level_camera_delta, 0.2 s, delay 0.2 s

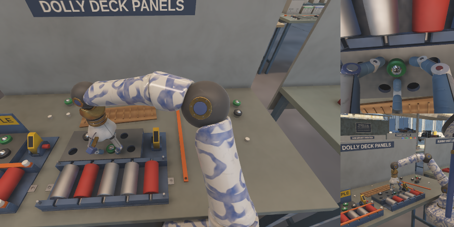R -230 513 354, 1 100 1, -85 0 52, 54, tips 0 -36 147, 30 17 147, -30 18 146. Base. Camera 1417, 0 69 73, 100 0 0

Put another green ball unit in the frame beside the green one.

R508456504500501500497t500502500i499500500m501499500
